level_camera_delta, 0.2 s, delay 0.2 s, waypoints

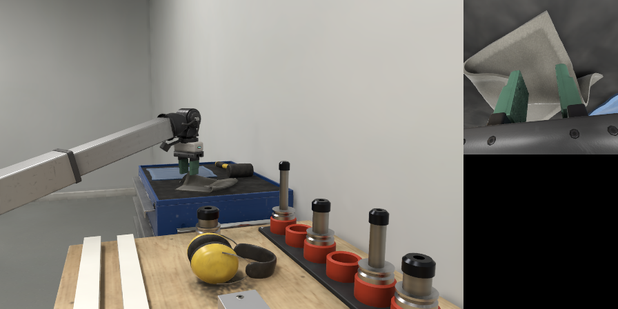R -151 244 1335, 0 100 0, -83 0 56, 35. Camera 369, 0 14 99, 100 0 0

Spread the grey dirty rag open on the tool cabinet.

R485506491500486500500
